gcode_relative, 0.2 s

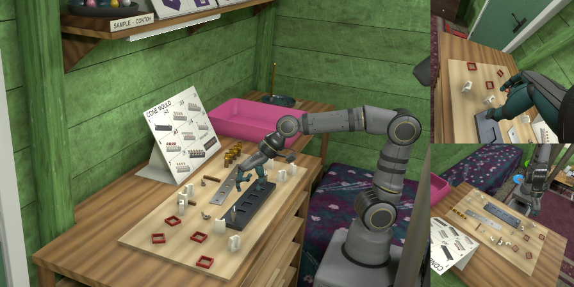R 413 140 186, 0 -1 -100, 80 60 -1, 30, tips 13 10 105, 13 67 105, 5 37 62. Base. Camera -1 1325 854, 38 -84 -39, -90 -43 5

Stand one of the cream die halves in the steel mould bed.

G91 G1 X1.1 Y36.6 Z-33.8 A0.2 B0.1 C13.5 S12.0
M100 (thumb) 1.1 19.0 -3.0
M100 (index) 1.0 -20.4 -2.9
M100 (middle) 0.0 0.0 -3.3
